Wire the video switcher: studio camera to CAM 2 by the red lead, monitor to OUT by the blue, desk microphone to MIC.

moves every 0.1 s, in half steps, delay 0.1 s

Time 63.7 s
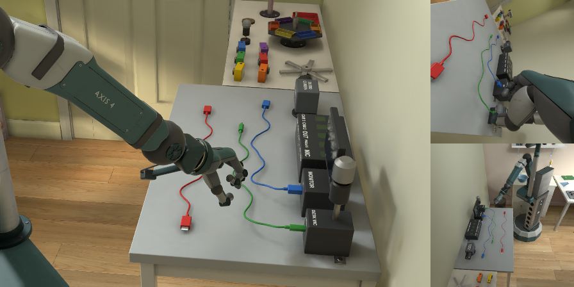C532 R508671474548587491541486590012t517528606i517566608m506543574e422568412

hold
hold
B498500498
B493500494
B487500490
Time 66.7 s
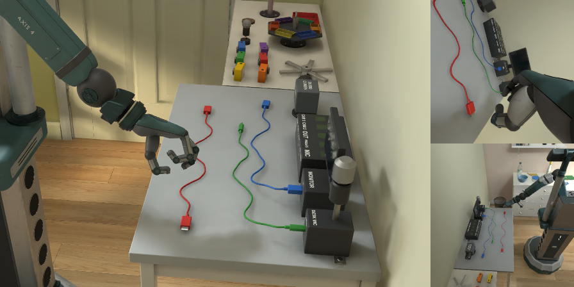C532 R477671491526587458595486529012t517528606i517566608m506543574e374568515

B429504442
B431504445
B433504446
B435504448
B438503452
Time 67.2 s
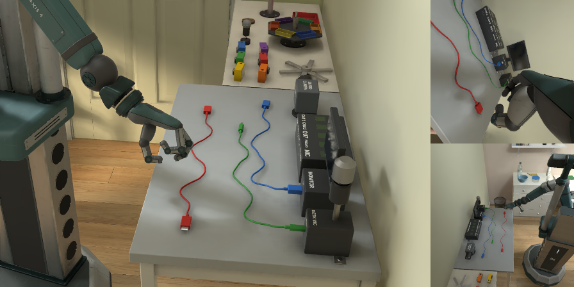C532 R473671499516587453599486507012t517528606i517566608m506543574e377568545

B442503455
B445503457
B449502460
B453502465
B457502468
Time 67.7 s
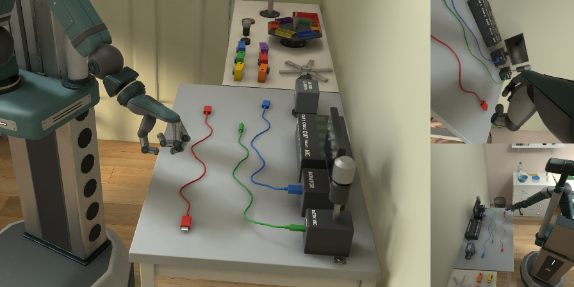C532 R470671506507587451599486490012t517528606i517566608m506543574e384568568

B462501472
R500500500 B467501477
B471501479
R500500500 B475501483
B481500488
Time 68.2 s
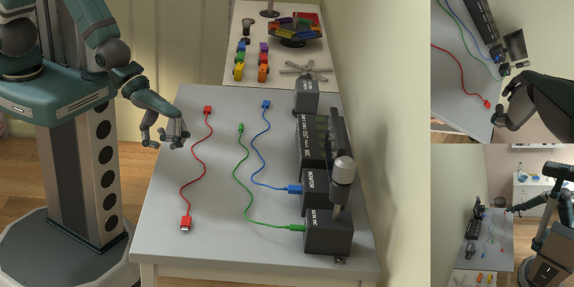C532 R469671511502587451597486479012t517528606i517566608m506543574e391568582

B486500492
B491500493
R500500500
B500500504
B501500515
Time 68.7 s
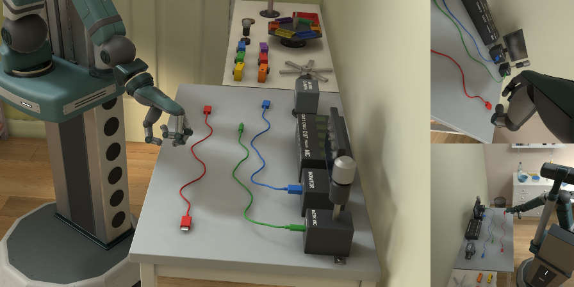C532 R471671514500587451596486476012t517528606i517566608m506543574e394568587

B500500529
R501500502 B500500542
R501500502 B500500554
B500500563
B500500570
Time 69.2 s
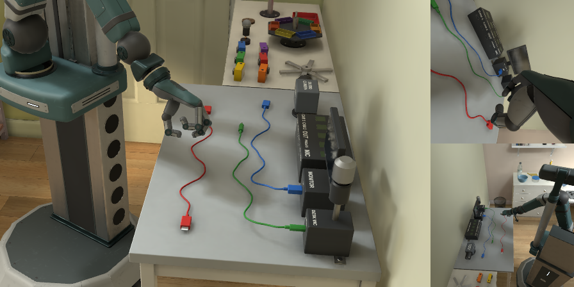C532 R483671526506587451598486488012t517528606i517566608m506543574e398568590

B500500575
R499500502 B499500578
B499500578
B500500575
B500500569
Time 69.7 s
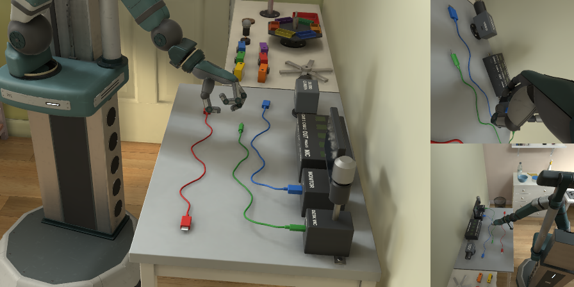C532 R505671559519587455598486515012t517528606i517566608m506543574e407568597

R501500498500500500500 B499500561
B499500552
B500501541
R498498499 B500501528
R499498498 B500501514
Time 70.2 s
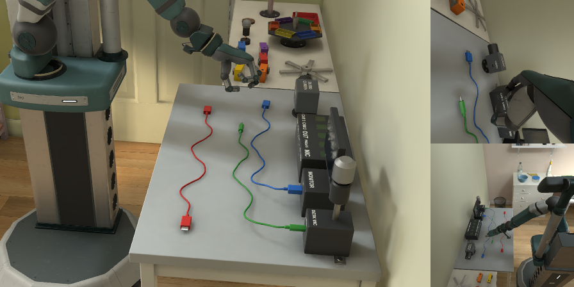C532 R516671588528587460592486535012t517528606i517566608m506543574e412568603

R499500498
hold
hold
hold
R498514491509510505500 B500500500
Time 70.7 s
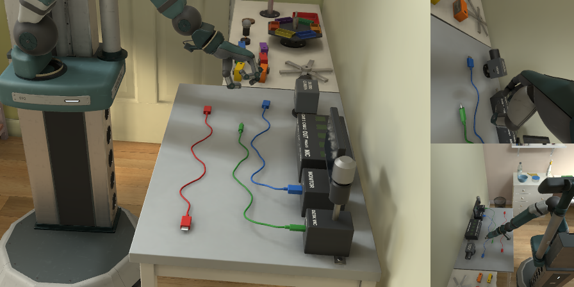C532 R517671590529587461592486538012t517528606i517566608m506543574e412568604

R499528483520520510500
R499542475527528514500
R496550470531536515500
R495554467535540516500
R495554467533540516500
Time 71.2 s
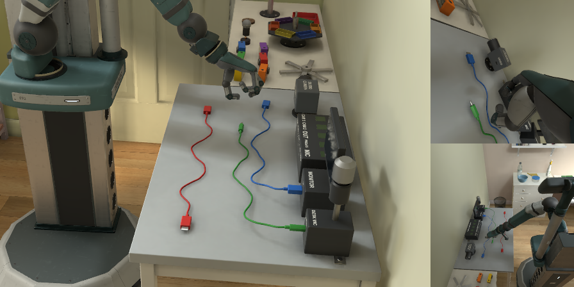C532 R516680586515595473598490517012t517528606i517566608m506543574e418571602

R496544472527534514500
R496534478520528510500
R498518487511516505500
hold
hold
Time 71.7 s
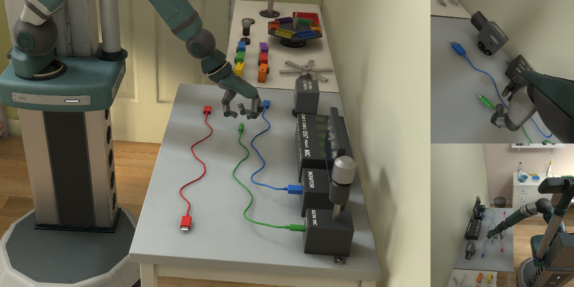C532 R514690581499600493599500488012t517528606i517566608m506543574e425576598

hold
R500514506500498500500
R500530513
R500540513500498500500
R500540508500498500500
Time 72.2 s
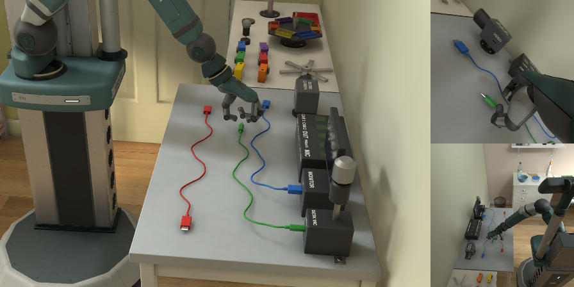C532 R515695582499600493599500489012t517528606i517566608m506543574e427577598

R498536506
R499528504
R499518502
hold
hold
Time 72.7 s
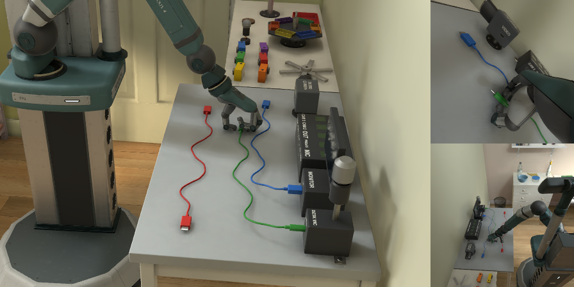C532 R515702583499600493599500489011t517528606i518565607m506543574e431581597

Rt500505501i500496501
hold
Ri500496501
Rt501502500i501495501
Ri501495500
R498502499t500502499i500495500
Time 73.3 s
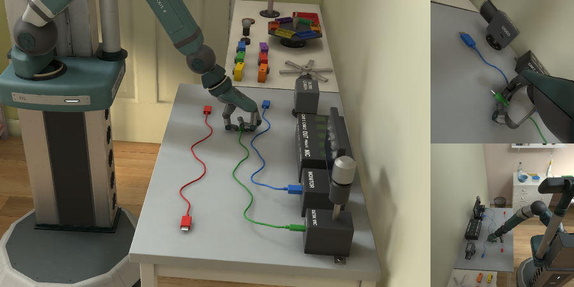C532 R515701584499600493599500489004t517533607i518561608m506543574e431581597

Rt500499499i500499500
Rt500501498i500499499m500500499
R499502498500502500500i500498499m500500497
R501502498506510500500t500503499
R503502497513520498500m500500497
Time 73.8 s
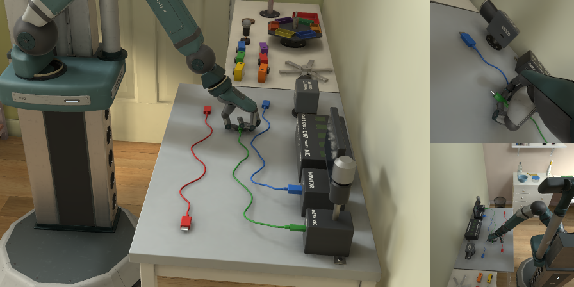C532 R515702583499600493599500489003t518533606i518558607m506544573e431581597

R506502495520530495500i500498500m500500497
R506502493525538493500m500500497
R506502493528540491500m500500497
R506502493528540489500
R508502494527540485500
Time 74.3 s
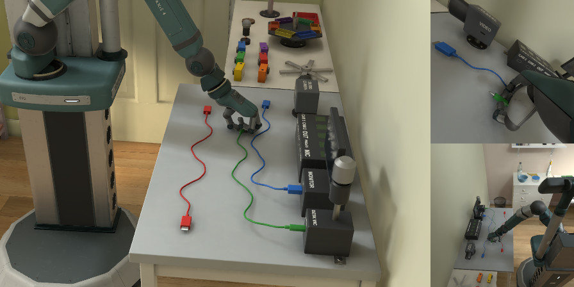C532 R516702583505599512593500462002t517534606i518558608m506544568e432581596

R507502496528540483500
R507502496527538479500
R507502496528536477500
R507502496526534474500
R506504495527532472500
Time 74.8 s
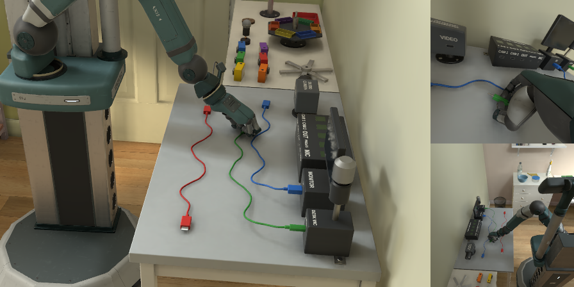C532 R519701583528591531574500433002t517534606i518558608m506544567e433582595

R505504497522526475500i501496499m500501499
R503504497516518480500
R502504499510510486500
R502506501
hold
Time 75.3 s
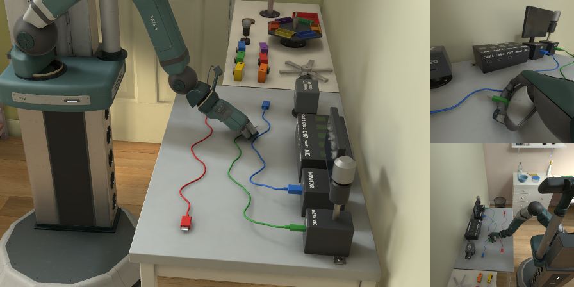C532 R521701582551578537559500419002t518534606i519557608m506544566e435585594

hold
Rt500505498i500494497
Rt501509496i501491495
Rt501510496i502490495m500500498
R500500500
